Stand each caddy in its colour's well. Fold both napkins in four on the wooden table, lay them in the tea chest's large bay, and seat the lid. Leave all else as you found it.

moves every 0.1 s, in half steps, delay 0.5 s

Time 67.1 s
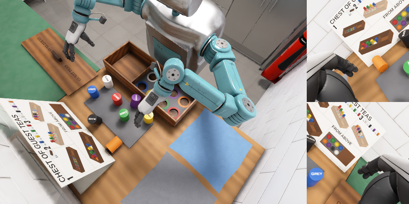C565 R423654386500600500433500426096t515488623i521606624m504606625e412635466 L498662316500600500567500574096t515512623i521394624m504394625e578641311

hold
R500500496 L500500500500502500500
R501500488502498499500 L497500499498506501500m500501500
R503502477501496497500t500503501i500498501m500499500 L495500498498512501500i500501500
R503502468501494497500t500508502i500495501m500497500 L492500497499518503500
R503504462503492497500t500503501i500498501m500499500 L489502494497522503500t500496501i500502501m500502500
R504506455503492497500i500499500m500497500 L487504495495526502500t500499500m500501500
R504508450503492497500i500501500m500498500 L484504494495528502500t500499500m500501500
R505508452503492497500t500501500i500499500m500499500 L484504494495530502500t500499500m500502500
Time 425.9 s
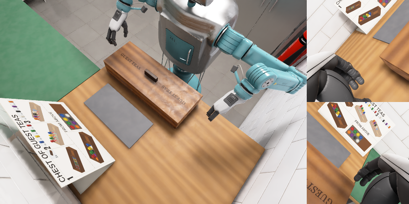C565 R462661414499600500433500426059t515510625i521583626m504584626e432629487 L568666319500600500579500561029t515475624i521431625m504431625e650650351

hold
hold
hold
hold
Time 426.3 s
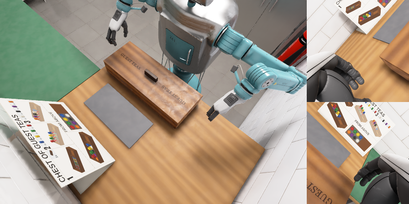C565 R462661414499600500433500426059t515510625i521583626m504584626e432629487 L568666319500600500579500561029t515475624i521431625m504431625e650650351

done
